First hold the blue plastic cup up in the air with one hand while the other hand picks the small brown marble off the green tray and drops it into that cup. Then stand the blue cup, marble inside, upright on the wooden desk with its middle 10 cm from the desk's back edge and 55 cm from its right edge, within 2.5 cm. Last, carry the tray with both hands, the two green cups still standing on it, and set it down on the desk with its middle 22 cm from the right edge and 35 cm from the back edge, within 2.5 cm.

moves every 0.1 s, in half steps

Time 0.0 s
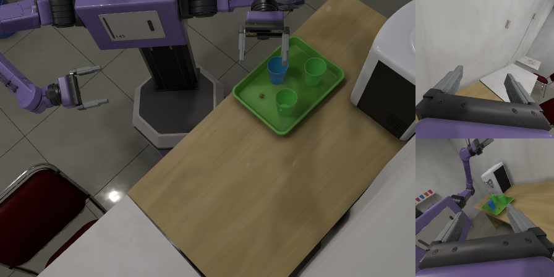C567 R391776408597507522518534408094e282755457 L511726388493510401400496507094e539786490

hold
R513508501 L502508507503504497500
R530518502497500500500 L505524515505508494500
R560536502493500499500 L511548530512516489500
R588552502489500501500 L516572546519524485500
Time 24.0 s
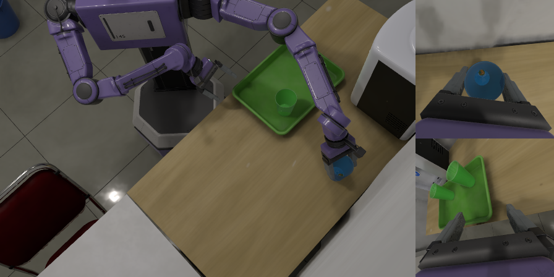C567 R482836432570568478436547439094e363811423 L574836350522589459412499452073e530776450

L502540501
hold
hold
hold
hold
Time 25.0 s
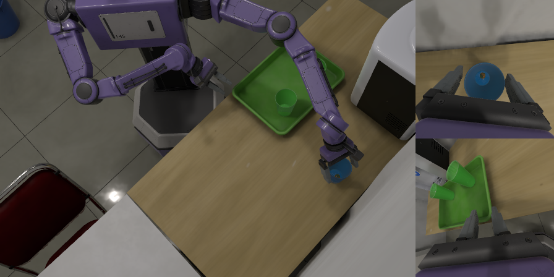C567 R482836432570568478436547439031e363811423 L574841350523588459412500452094e530777449

hold
L498486506499500502500
L491462516
L478440537500498506500
R499498502 L465430565502498510500
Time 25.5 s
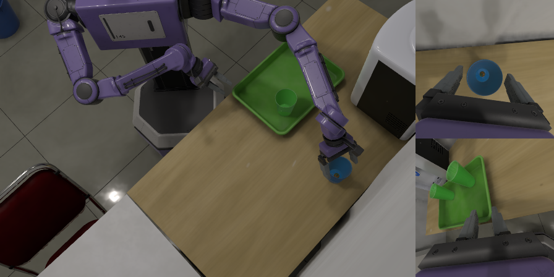C567 R482836432570568478436547439031e363811423 L572835353521589459412499452094e532776453

R499502502 L448438593504496514500
R503508500 L438456613506496518500
R507518498 L432474624506496521500
R511528496 L431484628507496522500
R512538495 L430488630507496522500
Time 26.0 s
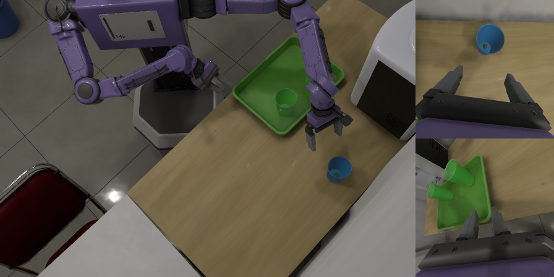C567 R483839432570568478436547439031e363812423 L560827376512592462414490449094e539780477

R512540495 L427486630507494522500e498560618
R511536496 L428486631507494522500e489556613
R510528498 L430486632507494522500e481552611
R507518498 L439488635507496522500e473548607
L444488637507496522500e465544607
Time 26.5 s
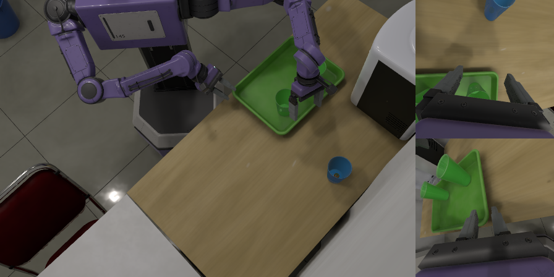C567 R485845431570568478436547439031e365815425 L548825400501594465418481446094e537792501

L456488639507496522500
L469488643507496522500
L486492644507496522500
L507494644506496521500
L527496640507496519500
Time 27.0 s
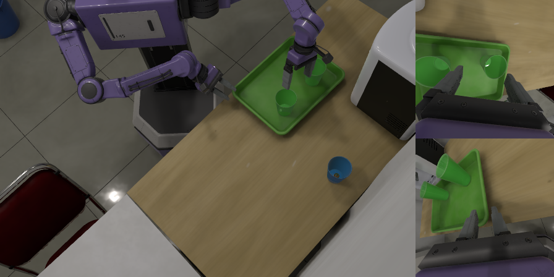C567 R485845431570568478436547439031e365815426 L543823428489594468424471442094e527799522

L546498636507498517500
L563500629505498515500
L577502622505498512500
L586502615504498511500
L593504613504498511500
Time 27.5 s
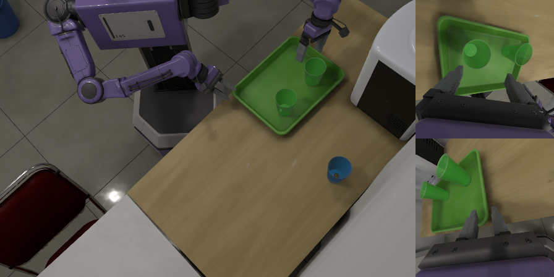C567 R485845431570568478436547439031e365815426 L555823454480593470428465440094e518796535

L594506608504498511500
L595510607503496508500
L586526596503496508500
L572550581503498508500
L549576556503498508500
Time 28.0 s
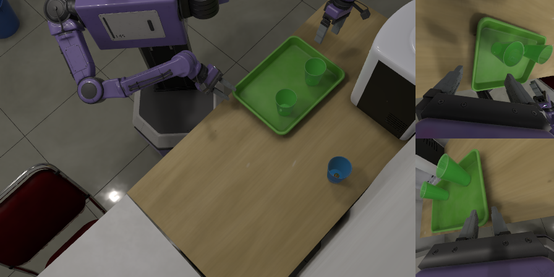C567 R485845431570568478436547439031e365815426 L573826474474592471432461438094e518788536

L525594529
L508592509502498504500
L497574500
L497546497
hold
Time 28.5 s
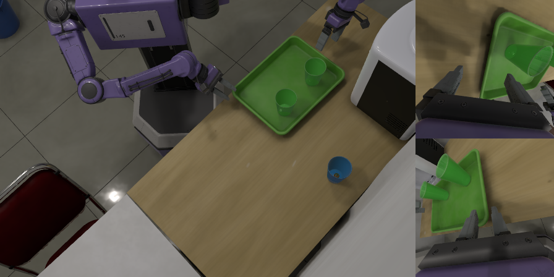C567 R485845431570568478436547439031e365815426 L575843477470591471434459437094e519793535

L498508499
hold
hold
hold
R507510498 L494512492502500501460
R517520493 L486524485502500501460
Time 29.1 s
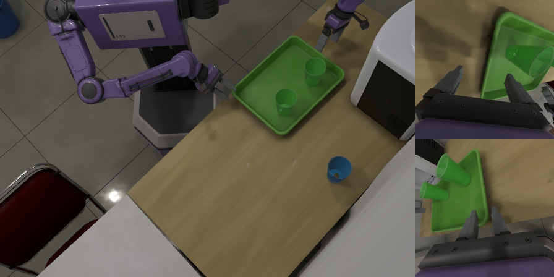C567 R485846431570568478436547439031e365815426 L575844477471591472434459437086e519794535

R526530491500502500500 L478540476500502500460
R532534488 L475548473500502500477
R533532489 L478550476
R529530491 L482544481
R525524493 L486536485
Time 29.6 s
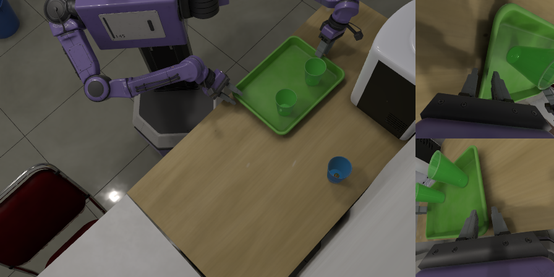C567 R491851429570568478436547439031e370817429 L571852472470591472433459438032e518799534

R518518494 L489530491
R511510496 L492518493
hold
hold
hold
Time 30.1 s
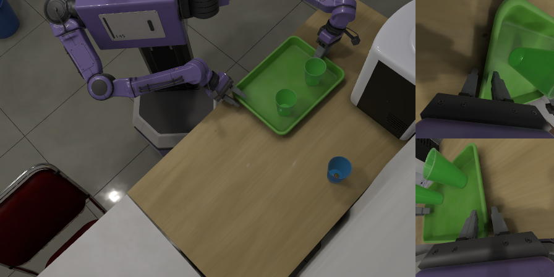C567 R494854428570568478436547439031e372818430 L570857471470591472433459438032e517801534

R500500500500500500469 L500500500500500500468
hold
hold
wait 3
R500492500 L500492500
R500484500 L500484500
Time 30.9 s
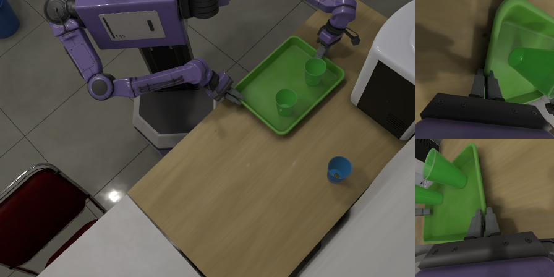C567 R494854428570568478435547440011e372818431 L570857471470591472433459438010e517801534

R497466497 L498464496
R491452492 L494452489
R477452469 L478452465
R459462446498500499500 L463462439500502500500
R447478424500502497500 L450478417
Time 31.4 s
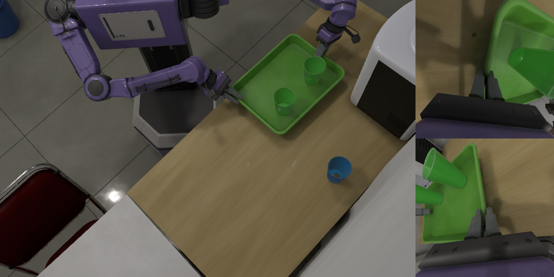C567 R491847425570568478435547440011e370814427 L567849467470591472433459438010e518799534

R437488414 L444488403500504500500
R436496410498504499500e435504480 L441496401500504500500
R434498408 L440498398500506500500
R434498408497504500500 L440498398
R434498408497504500500 L439498397499506502500
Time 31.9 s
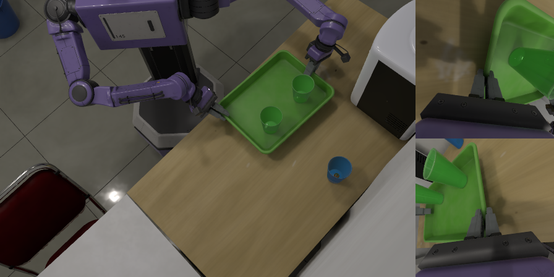C567 R479846407570568476434547442011e357814423 L556848447470592473432460439010e521804528

R434498408 L439498397
R434500408497504500500 L438498398500506500500
R434500408497504500500 L439496397
R434500408497504500500 L439498397500506500500
R434498408498504499500 L439498397
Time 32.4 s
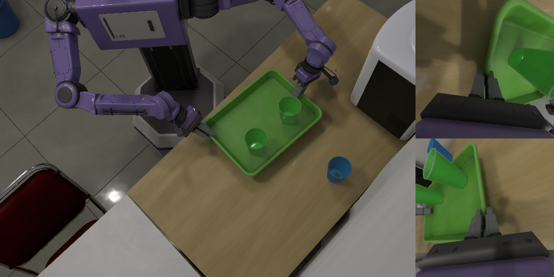C567 R465846388569568474432547443011e346812420 L544848426469592474430460441010e527806517

R434498408498504499500 L438498398
R434498408498504499500 L439496399500506500500
R434498408497504500500 L439496399
R434498408497504500500 L440498398499506502500
R434498408497504500500 L439498397
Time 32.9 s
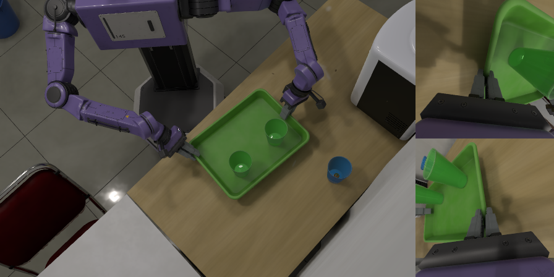C567 R454846371568568473431548445011e338810419 L532848407469592475429460443010e534804502

R434498408497504500500e482496500 L439498397500506500500
R436498410496504499500 L439496397500506500500
R436500410496504499500 L439496399500506500500e526374388
R437500411496504499500 L443496400e511318374
R437498411497504500500 L445494402500504500500e487310359
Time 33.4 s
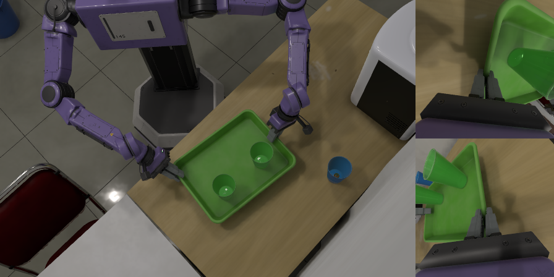C567 R439846351567568471430548447011e336808419 L519848384467591476427459445010e539786481

R437498411497504500500 L446496400
R436500410497504500500 L443498398498504499500
R436504412497504500500 L443504400498504499500
R447516427497504500500 L452516418
R461528447 L465530440
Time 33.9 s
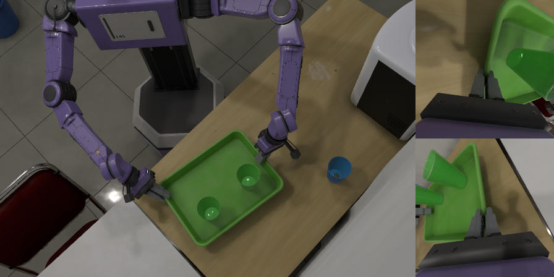C567 R427847333567568469428548449011e340805418 L508849365466591477426459447010e531765455

R478538470 L481538467
R489542488 L492540485
R497536497 L500534494
R499526502 L501524498
L500512500500500500500
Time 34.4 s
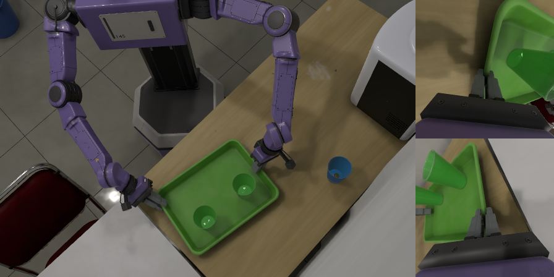C567 R424854330567568468428548450011e343807418 L505856361467591477425459448010e528767448

hold
hold
R500502500
hold
hold
R500502500497500500500
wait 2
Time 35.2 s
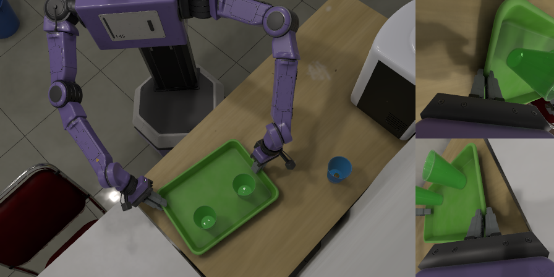C567 R424854330566568468428547450011e344807418 L505857361466591477425459448010e528768448

hold
hold
R500500500500500500500
hold
hold
hold
L501500498
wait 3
R500500500500500500525 L501502498498500499526
hold
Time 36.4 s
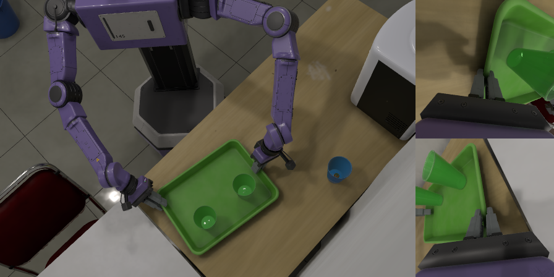C567 R424854330566568468427547450013e344807418 L505857361466591477425459448011e528768448

L500500500
hold
R499498502 L502498501
R490490505497498500500 L506486505
R477478512 L511468509
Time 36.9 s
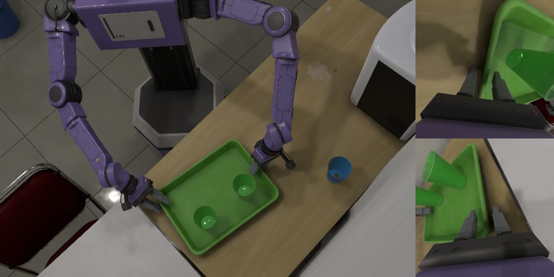C567 R424854330566568468427547450036e343807418 L505857361467591477425459448036e528767448

R460458518 L518442513
R449440525 L522418517
R445424527 L525404519
R448420526 L525402519
R458430521 L521418516
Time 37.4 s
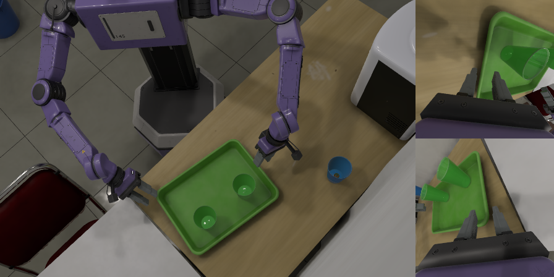C567 R415843334566568467427546449036e328805419 L510841364467591476425459448036e532764456

R470450516 L515440510
R484472510
L504486501
R497496500 L502496501
hold
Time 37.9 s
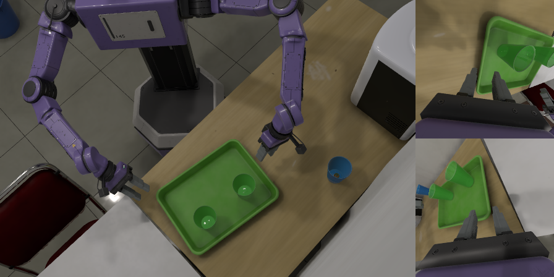C567 R411836336566568468428547449036e322802420 L512834365467591476425459448036e532762459

hold
hold
hold
hold
hold
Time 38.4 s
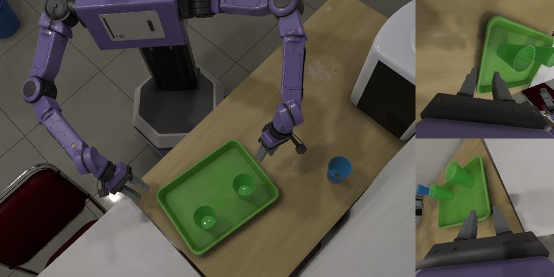C567 R411836336566568468428547449036e322802420 L512834365467591476425459448036e532762460

hold
hold
hold
hold
hold
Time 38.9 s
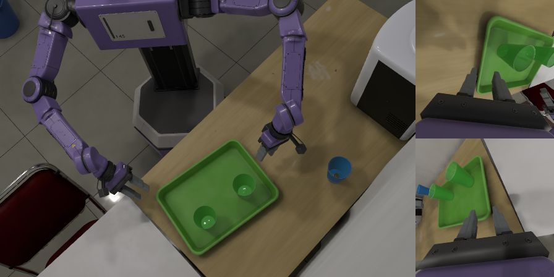C567 R411836336566568468428547449036e322802420 L512834365467591476425459448036e532762460

done
